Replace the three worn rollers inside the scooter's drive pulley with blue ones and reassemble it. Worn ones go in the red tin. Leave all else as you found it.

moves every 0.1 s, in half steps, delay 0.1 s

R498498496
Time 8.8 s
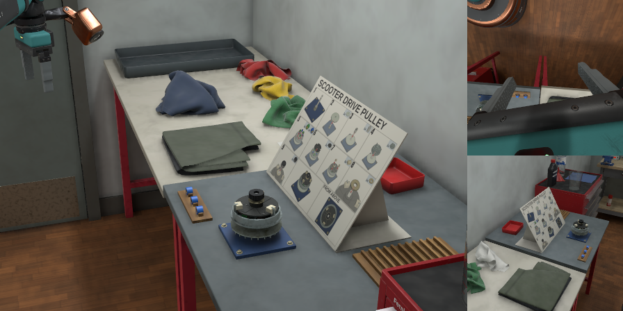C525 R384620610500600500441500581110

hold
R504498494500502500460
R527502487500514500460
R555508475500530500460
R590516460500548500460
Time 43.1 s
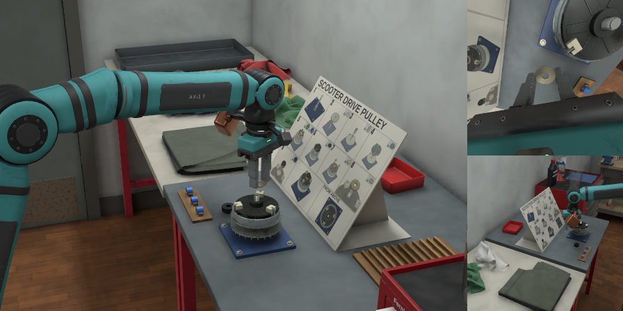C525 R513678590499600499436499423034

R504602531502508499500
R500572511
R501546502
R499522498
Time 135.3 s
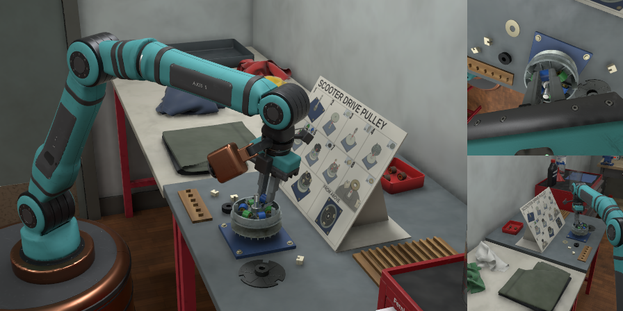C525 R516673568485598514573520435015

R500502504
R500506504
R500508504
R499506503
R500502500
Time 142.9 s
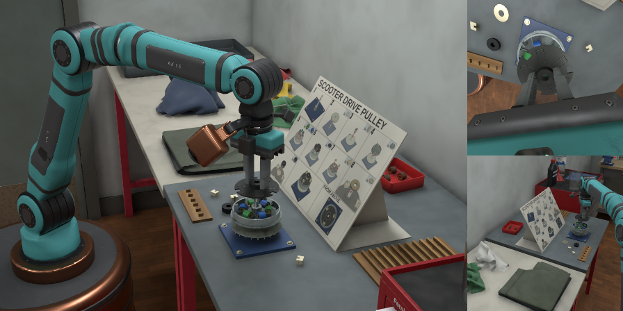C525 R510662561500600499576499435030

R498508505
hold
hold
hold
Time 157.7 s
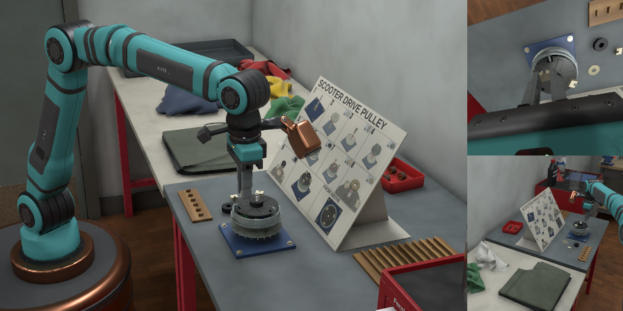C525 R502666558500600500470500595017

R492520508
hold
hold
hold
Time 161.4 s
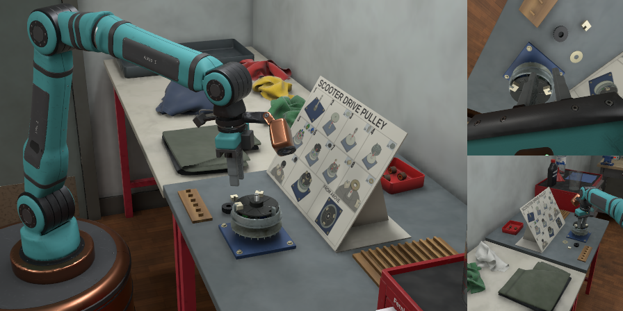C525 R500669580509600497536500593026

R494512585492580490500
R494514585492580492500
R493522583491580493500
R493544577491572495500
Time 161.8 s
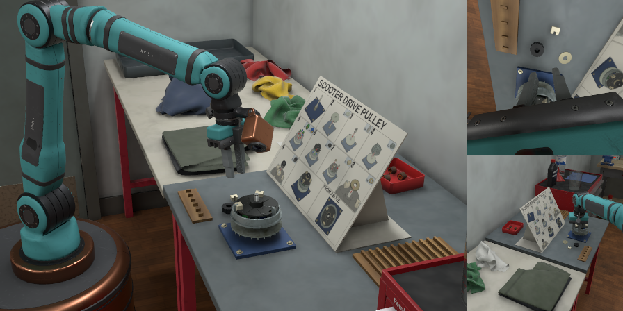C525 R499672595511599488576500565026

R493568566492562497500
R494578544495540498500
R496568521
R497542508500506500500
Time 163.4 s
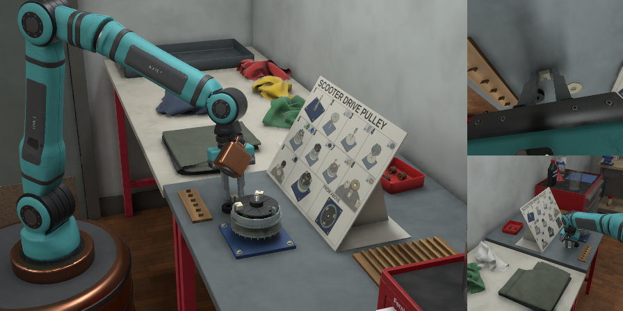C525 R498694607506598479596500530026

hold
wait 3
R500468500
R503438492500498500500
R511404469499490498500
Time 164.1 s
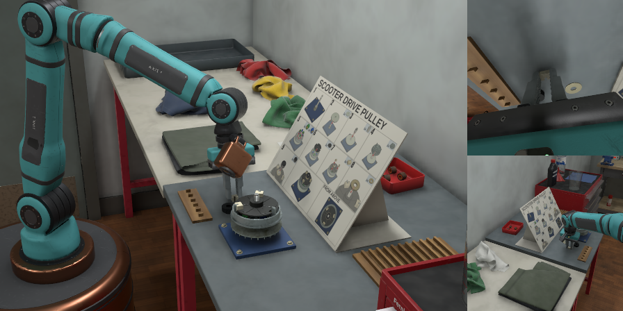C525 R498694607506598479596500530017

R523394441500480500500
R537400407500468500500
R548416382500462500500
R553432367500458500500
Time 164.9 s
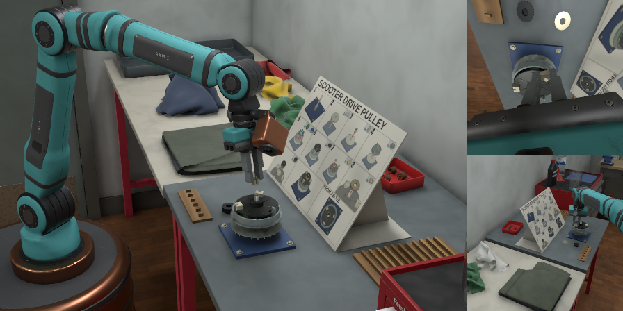C525 R511667575513598484579500561017

R533502404497472499500
R520520444497482499500
R508526473
R502520495
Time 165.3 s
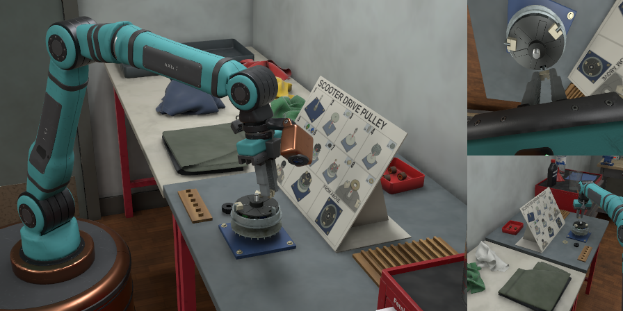C525 R518666557516598486566500575017

hold
hold
hold
hold
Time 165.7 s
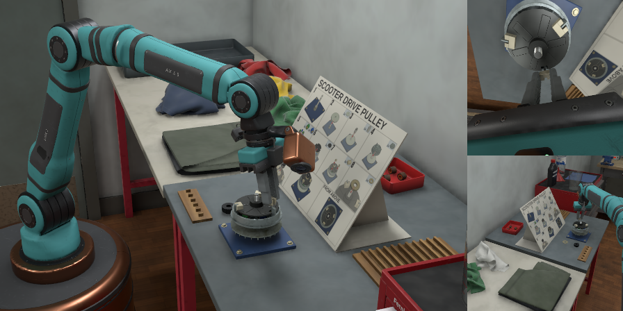C525 R518669556517598486565500576017

R496502502
R496506502
R496508502
R499508503
R501508502
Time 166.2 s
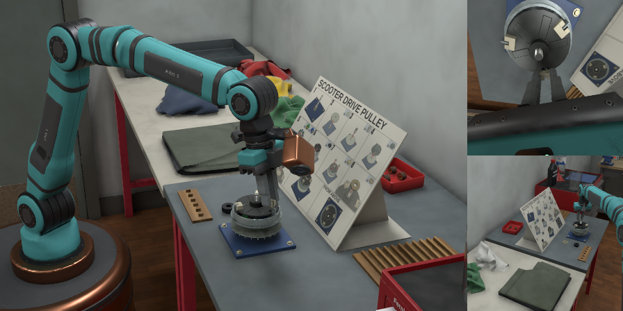C525 R518670556516598486566500576017

R502508499
R500508500
R498508501
R499508503
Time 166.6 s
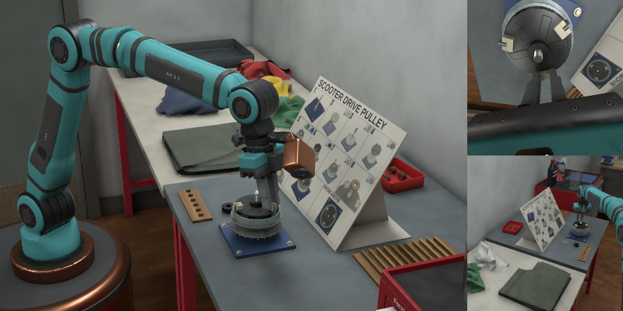C525 R518672555516598486565500576017

R499506503
hold
hold
R498498501
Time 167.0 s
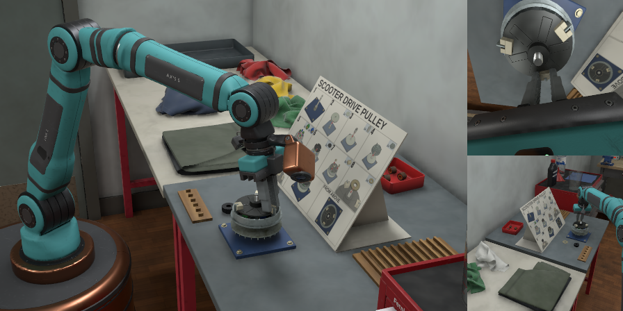C525 R518674555516598486566500576017

hold
hold
hold
hold
R499498503500500500510
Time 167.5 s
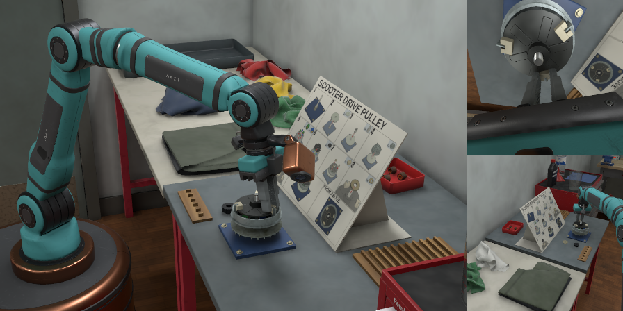C525 R518674555516598486565500576017

R499498503500500500509
hold
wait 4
R499492503
R499472503500498500500
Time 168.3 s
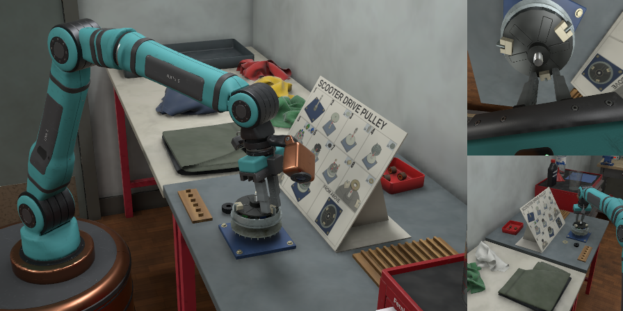C525 R518674555516598486565500576026

R499454507500492500500
R498450522501472502500
R498462542502448504519
R499480555502430506500
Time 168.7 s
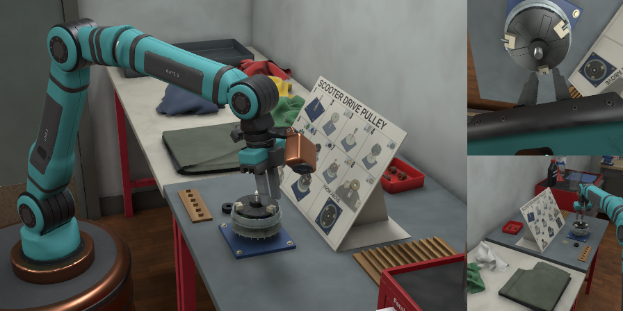C525 R518668556517598487561500579026

R499492561503422507500
R498500562503418507500
R497502560503418507500
R495504561501418508500
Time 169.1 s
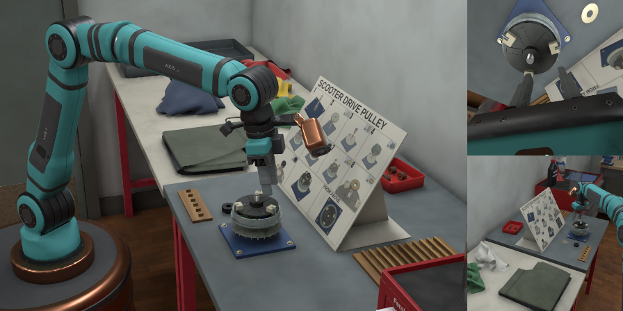C525 R518666566516599496522501598045

R494508559499418509500
R494510559499418507500
R493512557499418507500
R493512555499418507500
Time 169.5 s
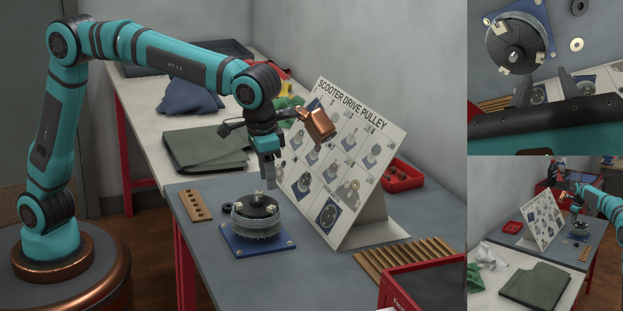C525 R518668576512599502472501596045

R492514553497418508500
R491518551497418508500
R490520550494418507500
R490526550493418505500
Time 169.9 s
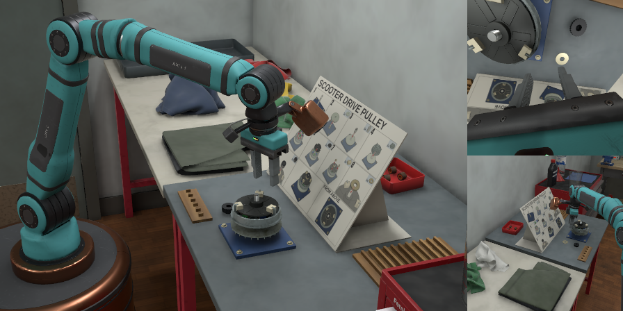C525 R517671585505600505430500571045

R490534548493420505500
R490550543493424503500
R491568541494430502500
R493572529496452502500
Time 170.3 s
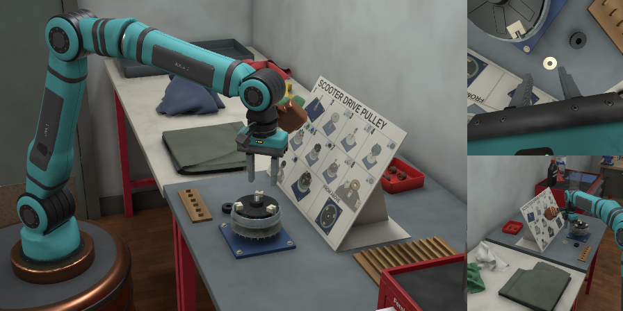C525 R515677593501600502405500531045

R494564516498474501500
R497540508
R499518503500498500500
hold
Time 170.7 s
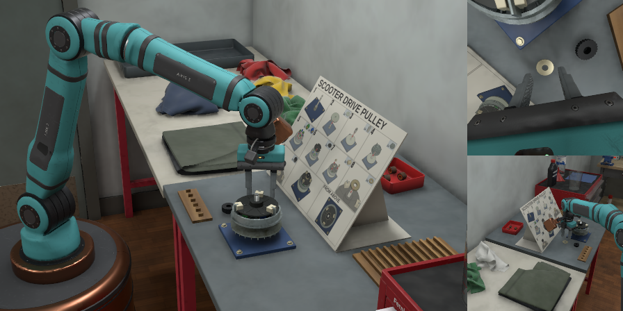C525 R514689596500600500400500509045

hold
hold
R499516503
R499532503
R499540503
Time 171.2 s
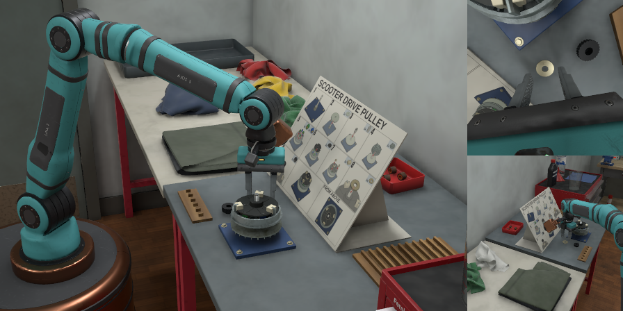C525 R514690596500600500400500509045

R499530503
R499516503
R499506503
hold
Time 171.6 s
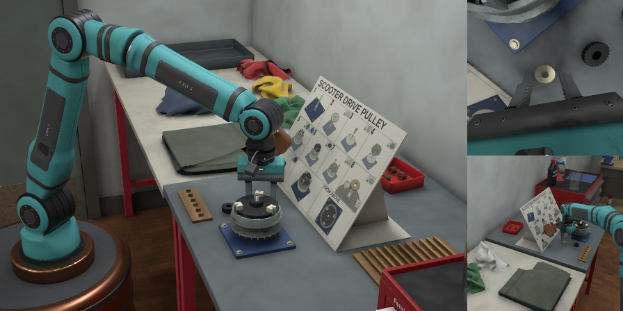C525 R514696596500600500400500509045

hold
R498498501500500500460
R498498501500500500460
R498498501500500500461
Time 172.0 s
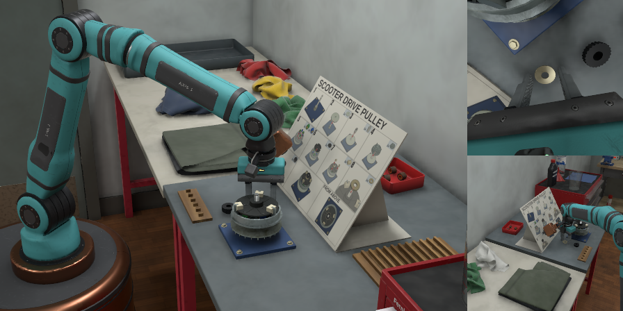C525 R514696596500600500400500509039

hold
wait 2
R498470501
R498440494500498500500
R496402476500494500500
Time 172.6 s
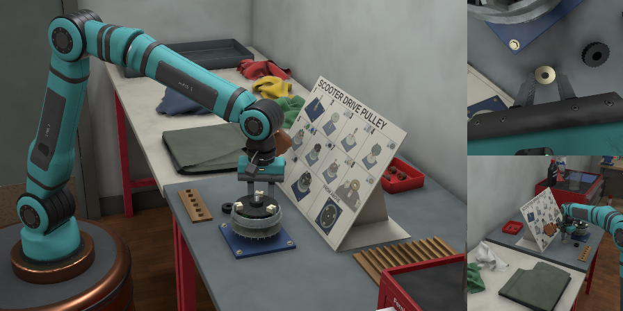C525 R514695596500600500400500509035

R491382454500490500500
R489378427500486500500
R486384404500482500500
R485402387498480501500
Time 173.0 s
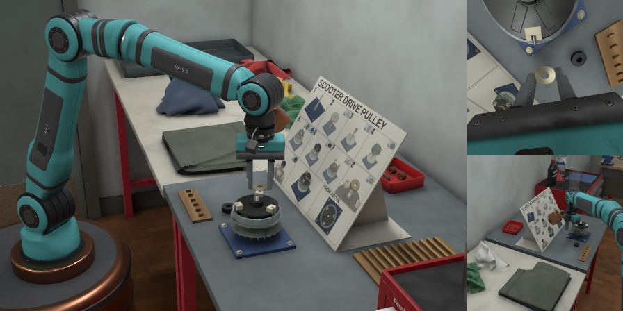C525 R513676587500600501400500502035

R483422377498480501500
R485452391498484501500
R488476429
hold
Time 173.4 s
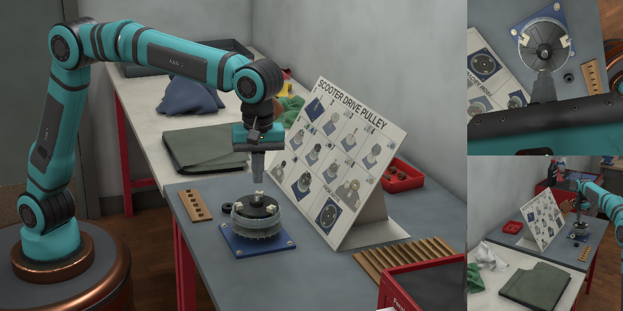C525 R511663568500600501400500491000

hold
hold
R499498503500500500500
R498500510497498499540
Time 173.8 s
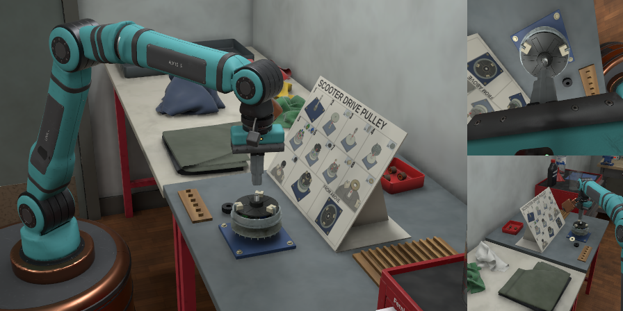C525 R511663566500600500400500491000

R493510529488494498540
R488524555475490497540
R485544584461482495520
R486566597451476492500
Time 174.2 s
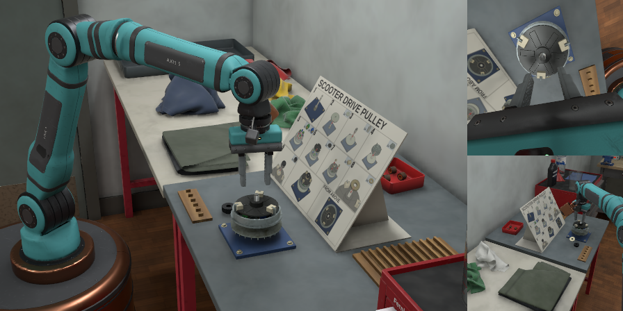C525 R510666571501600492401500487045

R493590587450474489500
R501600565458476487500
R505592537473484492500
R503568518
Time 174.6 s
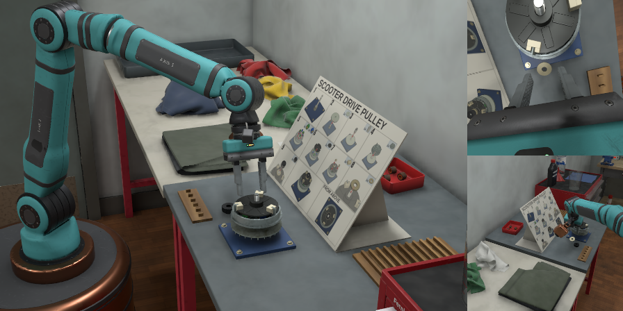C525 R509682584510593466404500473045

R500536506
hold
R497500503
hold
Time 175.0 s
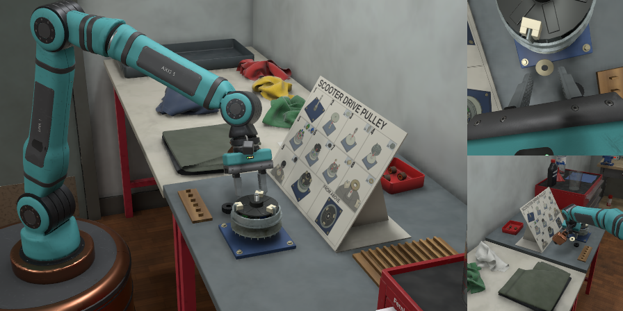C525 R509689585511592463404500471045

hold
R500514496
R502530490
R504538488
R504530490
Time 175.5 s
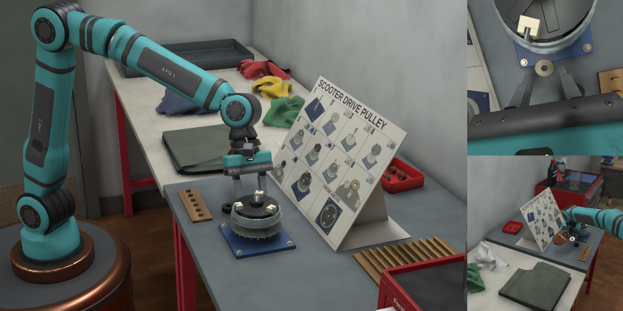C525 R509691585511592463404500471045

hold
R499504498
hold
R498498501499500498460
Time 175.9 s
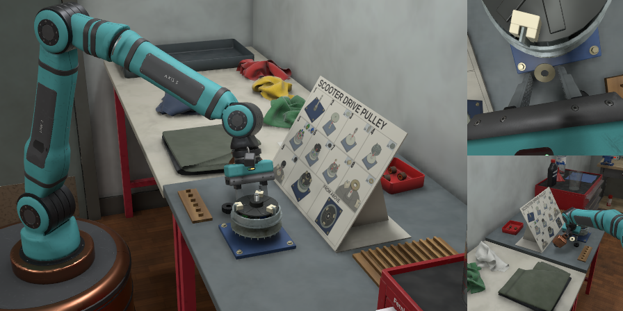C525 R510695583511592463404500471045

R498496501499500498460
R498496501500500500465
hold
hold
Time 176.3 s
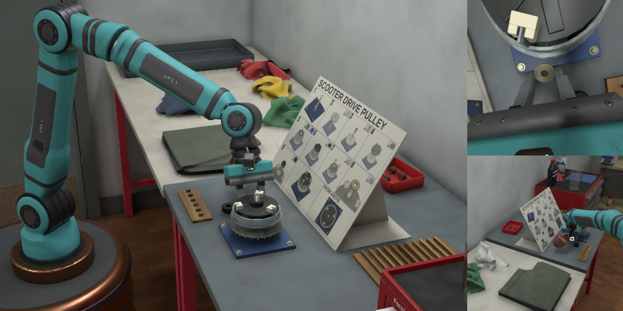C525 R510695583511592463404500471035

hold
R498476510
R494456518
R493442520
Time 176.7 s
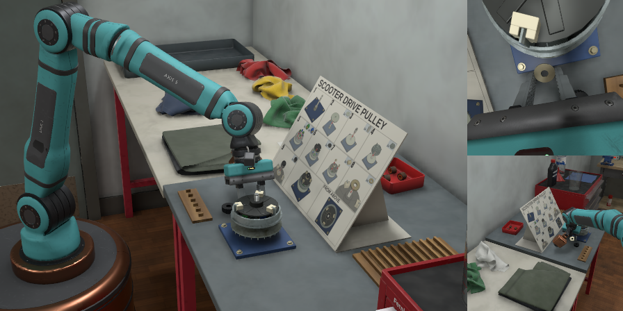C525 R510694584511592463404500471035

R494438516502498499500
R497426503507496501500
R500410489515494505500
R500398463525490509500
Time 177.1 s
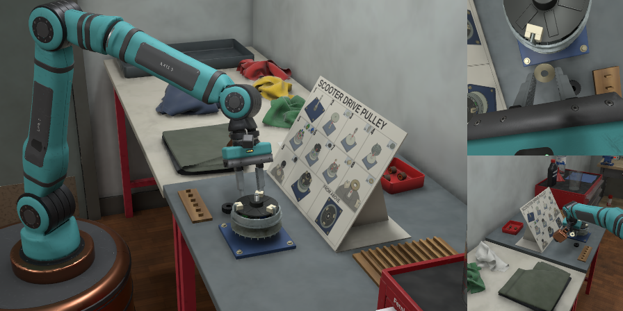C525 R509682586511593465405500470035

R502402438536488513500
R503418414541486515500
R502438402539486516500
R499462409531488513500
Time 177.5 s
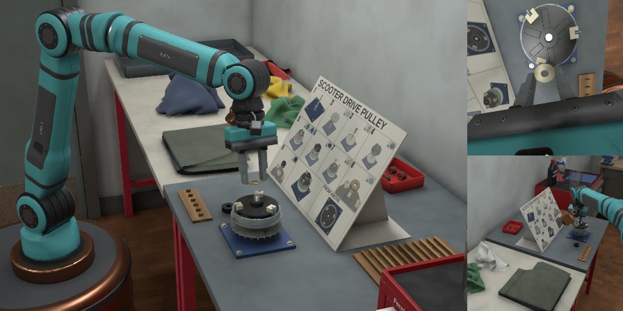C525 R510667575506599486407500463035

R499484429524490510500
R498504460513494505500
R499516483506498504500
R498514496
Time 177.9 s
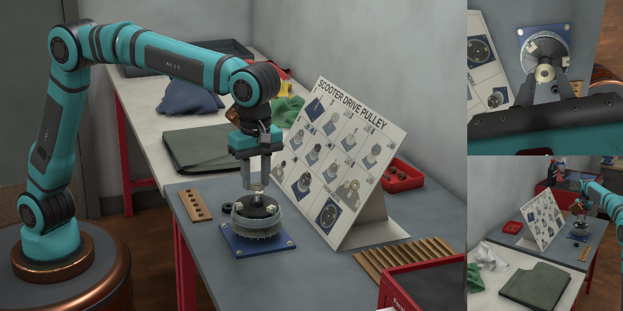C525 R510664563501600500409501458035

hold
hold
hold
hold
R500504504
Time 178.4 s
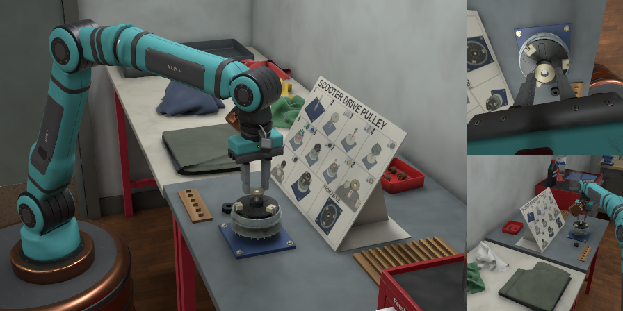C525 R510666563500600500409500458035

R498512505
R498516505
R497514503
R499514503
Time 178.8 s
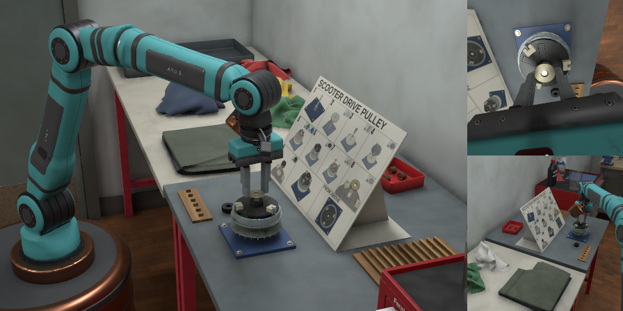C525 R510668563500600500409500458035

R499514503
R499512503
R498508501
hold
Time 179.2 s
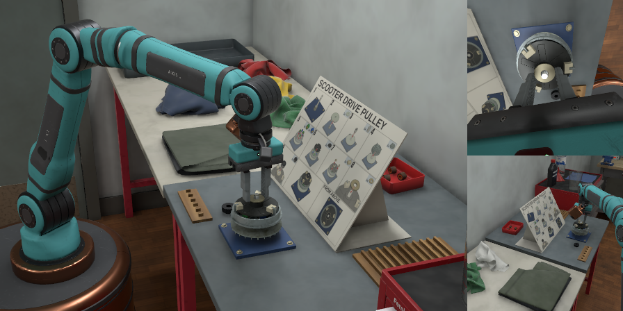C525 R510671563500600500409500458035

hold
R499498503
hold
hold
R499498503500500500510
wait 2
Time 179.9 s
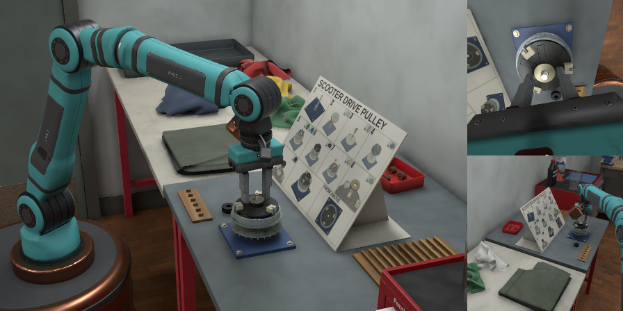C525 R510672563500600500409500458045

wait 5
R499496503
hold
hold
R497478503
R495462509
R486462528499498498500
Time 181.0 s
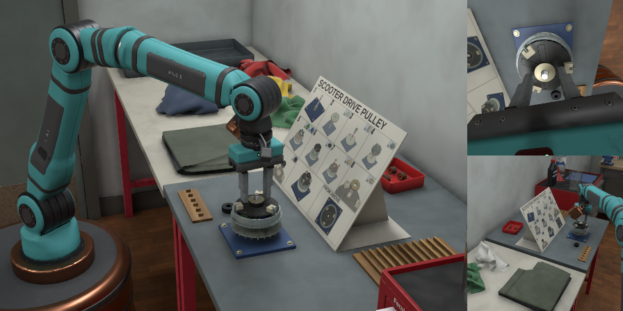C525 R510670563500600500409500458045

R475482549500496500500
R459508578500492500500
R448528598500490500500
R442544611500490500500
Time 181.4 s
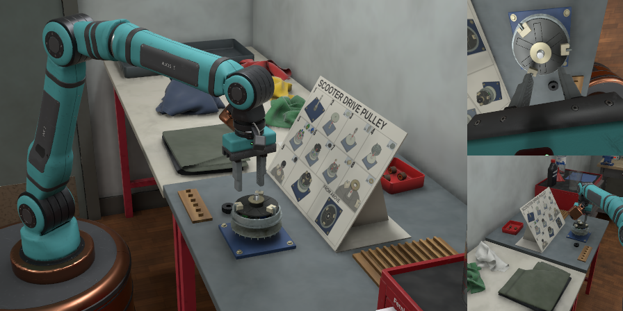C525 R506668572500600500411500455045

R442554611500490500500
R452568592500490500500
R463576567
R479572539
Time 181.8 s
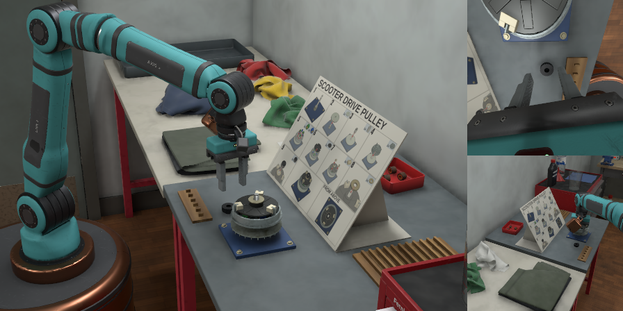C525 R496679589500600499413500450045

R489558520
R495534509
hold
hold
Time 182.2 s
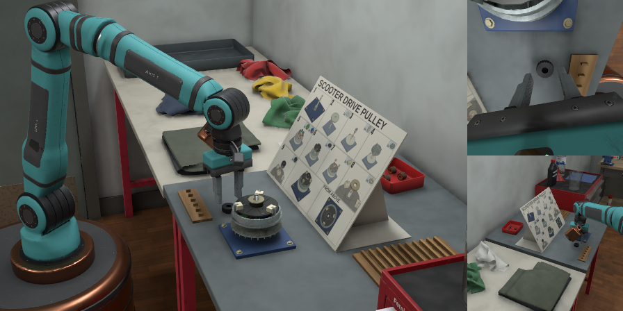C525 R494688593500600500414500449045

hold
R501514502
R501532502
R501540502
R498532501
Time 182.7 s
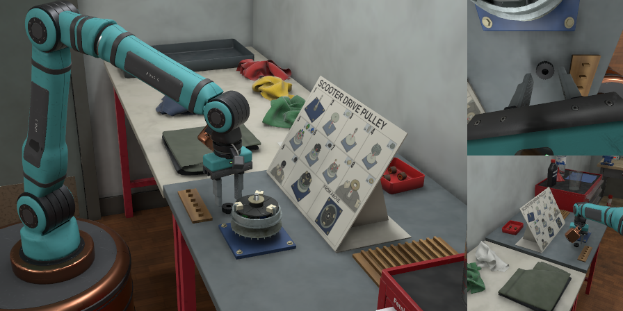C525 R495691593500600500414500449045

R496518502
hold
hold
hold
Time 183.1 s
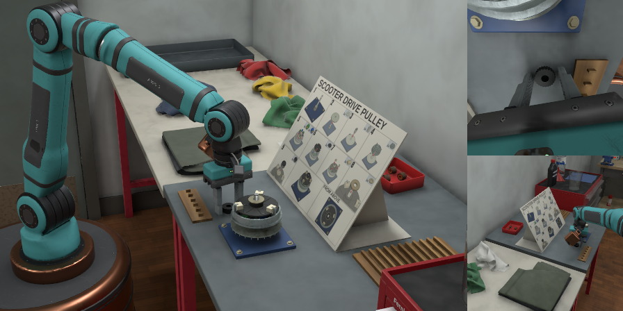C525 R494696593500600500414500449045

R499496503500500500460
R499496503500500500460
R499496503500500500461
hold
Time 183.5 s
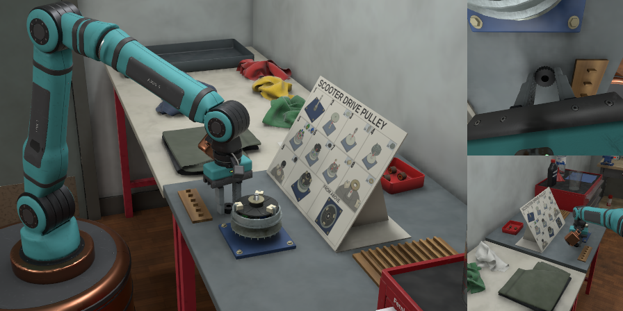C525 R495696593500600500414500449033

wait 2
R500470500
R502440495
R512404478500496500500
R521386457500494500500
R536382431500492500500
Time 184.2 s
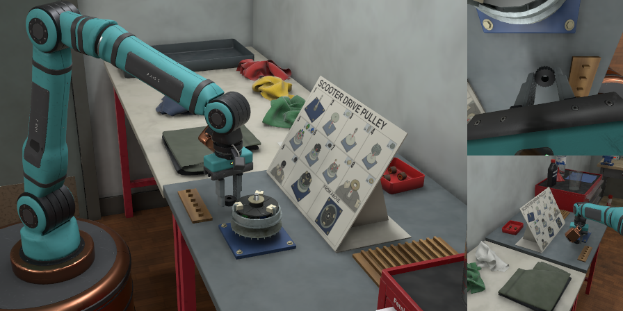C525 R495688592500600500414500449033

R544388412500490500500
R553404398500490500500
R553420393498490501500
R548448402
